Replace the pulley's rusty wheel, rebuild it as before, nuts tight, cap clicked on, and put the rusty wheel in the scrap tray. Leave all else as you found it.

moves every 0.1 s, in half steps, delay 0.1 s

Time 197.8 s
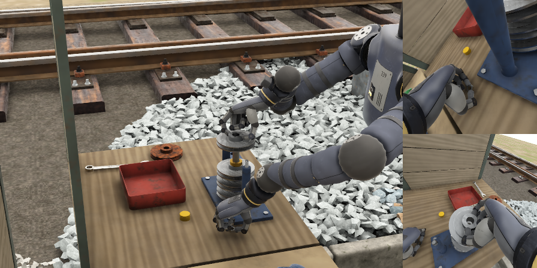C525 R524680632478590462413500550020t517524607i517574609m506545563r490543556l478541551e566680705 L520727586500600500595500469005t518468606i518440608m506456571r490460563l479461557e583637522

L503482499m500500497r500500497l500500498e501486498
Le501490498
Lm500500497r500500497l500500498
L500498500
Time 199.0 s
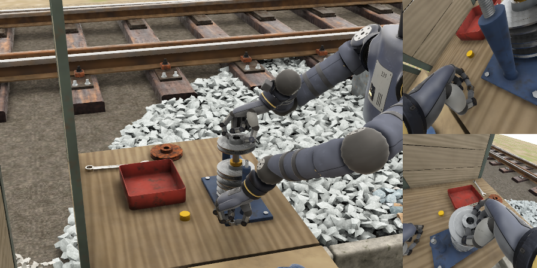C525 R525683632478590462413500550020t517524607i517574609m506545563r490543556l478541551e567682706 L520722586500600500595500469005t518468606i519440608m506455563r490458557l478458551e584634521

hold
hold
hold
hold
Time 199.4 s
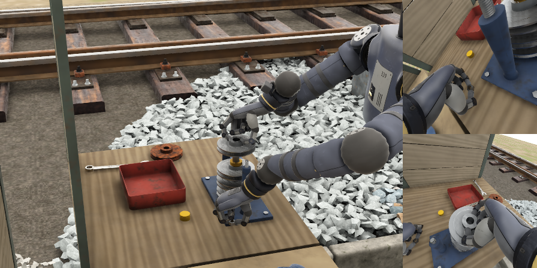C525 R525684632478590462413500550020t518524607i517574609m506545563r490543556l478541551e567682706 L520722586500600500595500469005t518468606i519440608m506455563r490458556l478458551e584634521

hold
hold
R503492503
hold
hold
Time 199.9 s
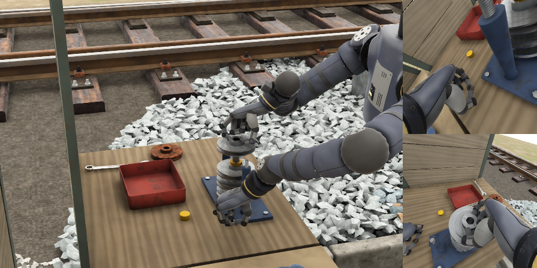C525 R525684632478590462413500550020t518524607i517574609m506545563r490543556l478541551e567682706 L520722586500600500595500469005t518468606i519440608m506455563r490458556l478458551e584634521

hold
R504510501
R504526501
R504532501
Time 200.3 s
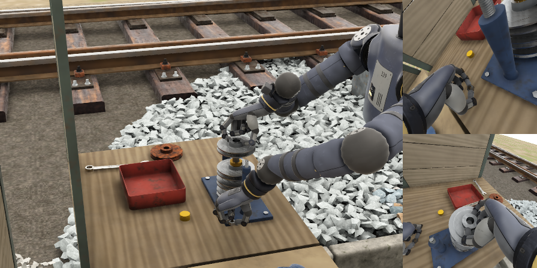C525 R525686632478590462413500550020t518524607i517574609m506545563r490543556l478541551e568683707 L520722586500600500595500469005t518468606i519440608m506455563r490458556l478458551e584634521

R502528501e512510513
R502522501e508506512
R502514501e507506509
R504506501e504504506
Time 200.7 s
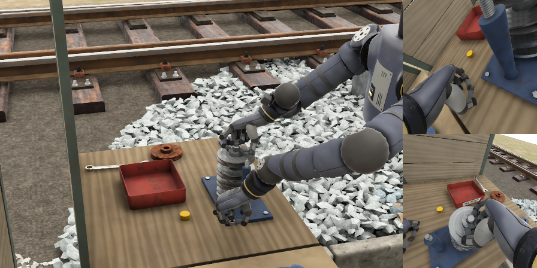C525 R525694632478590462413500550020t518524607i517574609m506545563r490543556l478541551e571686709 L520722586500600500595500469005t518468606i519440608m506455563r490458556l478458551e584634521

R504500501e501502503
Re499500502
hold
hold
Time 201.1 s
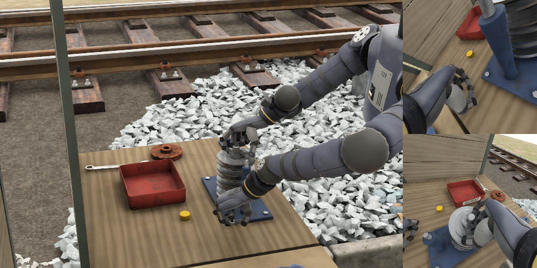C525 R525694632478590462413500550020t518524607i517574609m506545563r490543556l478541551e572686709 L520722586500600500595500469005t518468606i519440608m506455563r490458556l478458551e584634521

R502498501t502518492i503480492
Rt500501500i500499500
R502496501t500499500i500502500
R502492501t500497500i500503500
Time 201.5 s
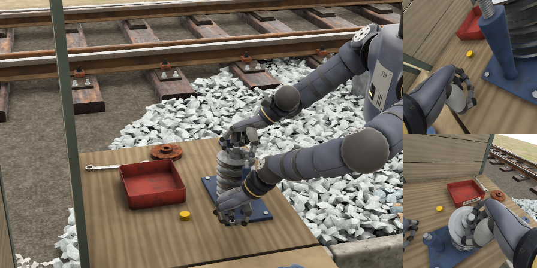C525 R525694632478590462413500550022t518523608i517575609m506545563r490543556l478541551e572686709 L520722586500600500595500469005t518468606i519440608m506455563r490458556l478458551e584634521

R502472501t500497500i500504500
R501452503t498493500i499505502m500499503r500499502l500499501
R501442520503494499500i499502500m500499507r500500504l501497503e476472506
R501444541505488498500t499496499i500500498m500498507r500499504l501498505e481468531
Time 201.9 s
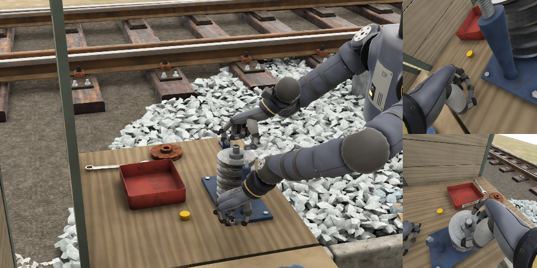C525 R525685634479590463413499549030t516517608i516580610m506544566r490542558l478540552e568682709 L520722586500600500595500469005t518468606i519440608m506455563r490458556l478458551e584634521

R499470571510482496500m500500506r500497504e502476565
R500500591513476494500i500499499m500500505r500498504e524484596 Lt501494498i501509495r500499500
R502522598515472495500r500499505l500501503e542486610
R502536596517470496500e555484610
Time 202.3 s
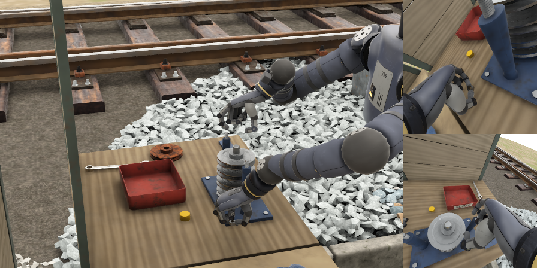C525 R525682649486593467407499536030t516516607i516579608m506543573r490540563l479539556e570679722 L520722586500600500595500469005t518468607i519440608m506455563r490457556l478458551e584634521

R501546589517470496500m500500501l500500502
R501556582516472498500l500500501
R503560579515474500500l500500501
R501564578515474500500l501500501
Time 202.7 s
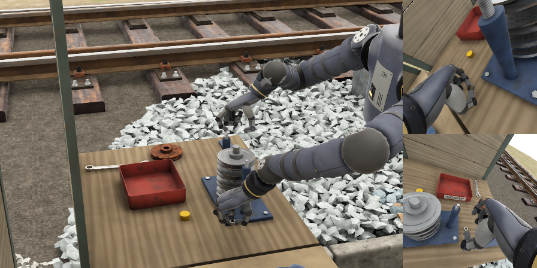C525 R526695671495598479401497512030t516516607i516578608m506543574r490540566l478540559e586674749 L520722586500600500595500469005t519468607i519440608m506455563r490457556l478458551e584634521

R501566578515474500500
R502566576515474500500
R502564576517472500500
R502564576518474499500
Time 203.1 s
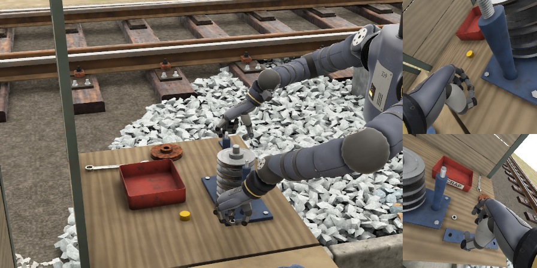C525 R526710689498600490401497490030t516516607i516578608m506543574r490540566l479539559e599667761 L520722586500600500595500469005t519468607i519440608m506455563r490457556l478458551e584634521

R501562572515476500500
R501554561511478500500
R501534539509486499500
R501514518504494500500
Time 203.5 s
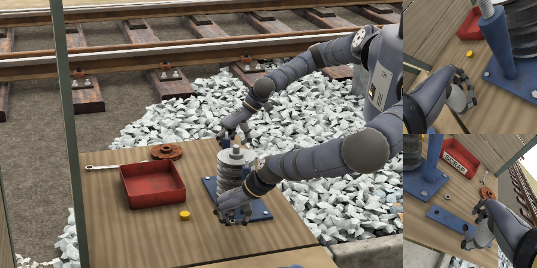C525 R526721701500600499403500476030t516516607i516578608m506543574r490540566l479540559e605662766 L520722586500600500595500469005t519468607i519440608m506455563r490457556l478458551e584634521

R500502504
hold
hold
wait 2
R498500499
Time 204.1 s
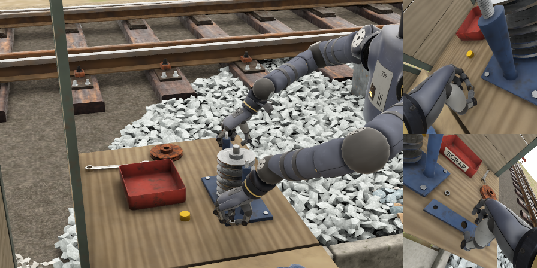C525 R526721703500600500403500474030t516516607i516578608m506543574r490540566l479539559e606661767 L520722586500600500595500469005t519468607i519440608m506455563r490457556l478458551e584634521

hold
R498500499
hold
hold
hold
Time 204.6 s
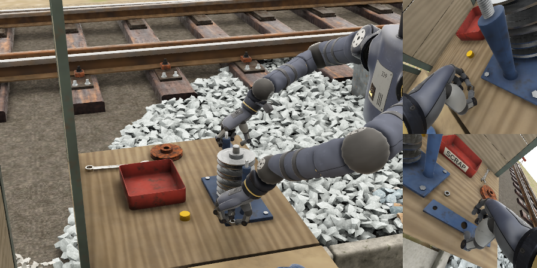C525 R526722703500600500403500474030t516516607i516578608m506543574r490540566l479539559e605661766 L520722586500600500595500469005t519468607i519440608m506455563r490457556l478458551e584634521

R501518498500498500500
R501538498e498510495
R500542500
R499536502
